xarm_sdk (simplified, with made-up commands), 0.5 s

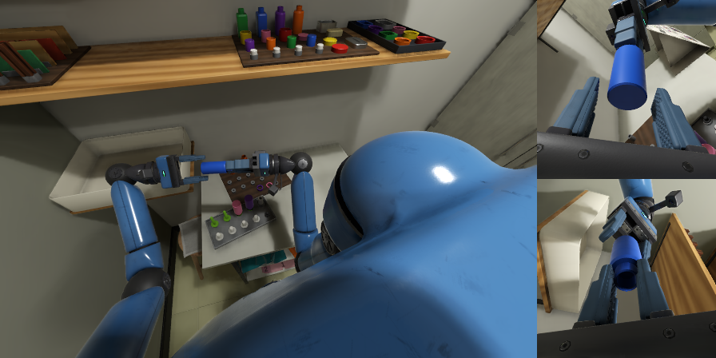R 462 -188 1208, 59 81 -3, -31 26 91, 25. L 518 -116 1204, -41 -91 -12, -48 32 -81, 58. Base. Head -38 52. Camera 89 -46 1638, 48 -38 -79, -62 -78 0
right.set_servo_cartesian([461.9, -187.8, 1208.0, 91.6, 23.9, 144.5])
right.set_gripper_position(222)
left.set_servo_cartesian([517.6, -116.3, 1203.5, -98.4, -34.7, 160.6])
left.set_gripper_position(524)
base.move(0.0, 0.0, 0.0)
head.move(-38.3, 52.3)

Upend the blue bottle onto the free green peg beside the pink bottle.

right.set_servo_cartesian([462.1, -187.8, 1208.0, 91.6, 23.9, 144.5])
right.set_gripper_position(151)
left.set_servo_cartesian([508.9, -127.9, 1204.3, -98.3, -34.7, 160.5])
left.set_gripper_position(307)
